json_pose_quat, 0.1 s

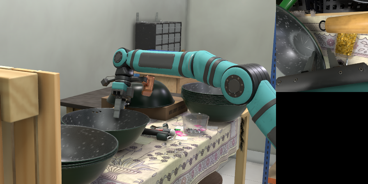R 859 526 75, -33 20 -92, 79 -47 -39, 30. Camera -719 845 492, 95 -24 -20, -24 -97 2
{"arm": {"position": [0.859, 0.526, 0.075], "rotation": [0.175, -0.852, -0.483, 0.097], "gripper": 0.030}}

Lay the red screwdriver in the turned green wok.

{"arm": {"position": [0.871, 0.511, 0.123], "rotation": [0.109, -0.868, -0.485, 0.021]}}
